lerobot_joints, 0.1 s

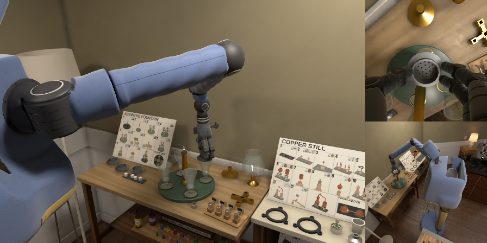R joints 103 45 -127 90 -63 8 -85, 816 -417 172, 0 -2 -100, -78 -63 1, 54, tips 0 -38 176, 15 39 178, -15 39 178. Torso joints 905. Base. Camera -540 -864 891, 87 36 -35, 36 -93 -6
{"j1.pos": 102.9, "j2.pos": 44.9, "j3.pos": -126.6, "j4.pos": 90.0, "j5.pos": -63.5, "j6.pos": 8.0, "j7.pos": -84.9, "grip.pos": 36, "thumb_x.pos": 0.0, "thumb_y.pos": -38.1, "thumb_z.pos": 176.3, "index_x.pos": 15.2, "index_y.pos": 38.7, "index_z.pos": 178.4, "middle_x.pos": -15.2, "middle_y.pos": 38.6, "middle_z.pos": 178.2, "t1.pos": 905.3, "forward.pos": 0.0, "left.pos": 0.0, "turn_left.pos": 0.0}

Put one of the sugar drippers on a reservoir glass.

{"j1.pos": 102.0, "j2.pos": 45.3, "j3.pos": -125.4, "j4.pos": 89.9, "j5.pos": -64.0, "j6.pos": 7.2, "j7.pos": -85.2, "grip.pos": 26, "thumb_x.pos": 0.0, "thumb_y.pos": -28.9, "thumb_z.pos": 173.7, "index_x.pos": 15.2, "index_y.pos": 30.0, "index_z.pos": 176.9, "middle_x.pos": -15.2, "middle_y.pos": 30.4, "middle_z.pos": 176.8, "t1.pos": 903.9, "forward.pos": 0.0, "left.pos": 0.0, "turn_left.pos": 0.0}
